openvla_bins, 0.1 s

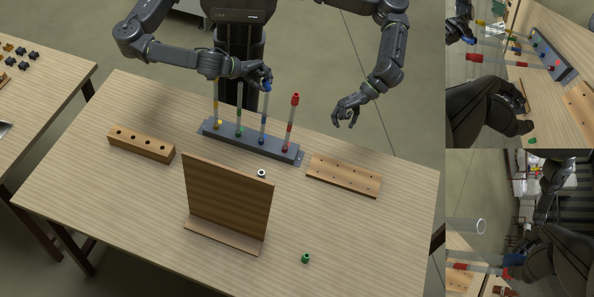R 132 -197 1298, 66 67 34, 59 -75 31, 18, tips 12 24 105, 20 54 105, 6 54 105, -8 36 47, -18 35 42. L 388 -78 1343, -7 92 38, 99 11 -7, 28, tips 13 -19 105, 20 -60 105, 5 -60 106, -8 -34 56, -18 -33 50. Base. Camera 1287, 0 -57 -82

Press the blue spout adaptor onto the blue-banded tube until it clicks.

128 128 128 128 128 128 9 128 128 128 128 128 128 128 128 128 128 128 128 128 128 128 128 128 128 128 128 128 88 128 128 128 128 128 128 128 128 128 128 128 128 128 128 128 128 128 128
